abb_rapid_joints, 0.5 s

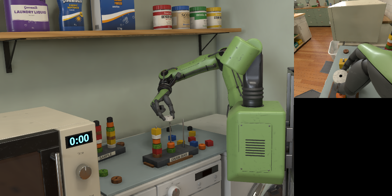R joints -13 129 101 70 132, 388 -253 193, -46 38 -80, 64 77 0, 19, tips 15 23 124, 15 69 125, 7 45 63, -10 43 56. Torso joints 525. Base. Camera 82 1069 508, 28 -94 -17, -96 -28 -5
MoveAbsJ [-13.1,128.9,100.6,70.1,132.1], vmax, fine, tool0;
g_MoveTo 18.9;
Set_thumb [15.4,23.0,124.4];
Set_index [15.2,69.0,125.0];
Set_middle [6.6,44.8,63.5];
Set_ring [-9.9,42.7,56.1];
Set_torso [524.6];
Set_base [0.0,0.0,0.0];

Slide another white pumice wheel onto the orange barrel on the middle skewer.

MoveAbsJ [-13.5,129.2,102.6,69.7,130.1], vmax, fine, tool0;
g_MoveTo 3.8;
Set_thumb [16.1,30.8,123.2];
Set_index [16.1,61.8,123.4];
Set_middle [6.6,44.8,63.3];
Set_ring [-9.9,42.8,56.0];
